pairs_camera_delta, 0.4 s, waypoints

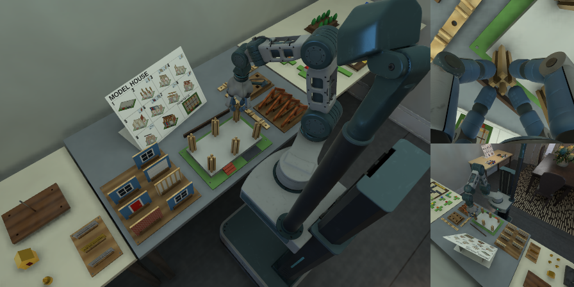R 100 -170 1189, -1 57 82, -76 52 -38, 29, tips 0 -24 157, 24 0 157, 0 24 157, -24 0 157. Base. Camera 1819, 0 -57 -82

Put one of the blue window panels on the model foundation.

position x=-10 y=-12 z=-53 rotation rx=+0.1 ry=-3.9 rz=-5.5 grip=+2 thumb thumb_x=+0 thumb_y=-1 thumb_z=+1 index index_x=+0 index_y=+0 index_z=+0 middle middle_x=+0 middle_y=+2 middle_z=+0 ring ring_x=-1 ring_y=+0 ring_z=+0 | base forward=+0 left=+0 turn_left=+0.0
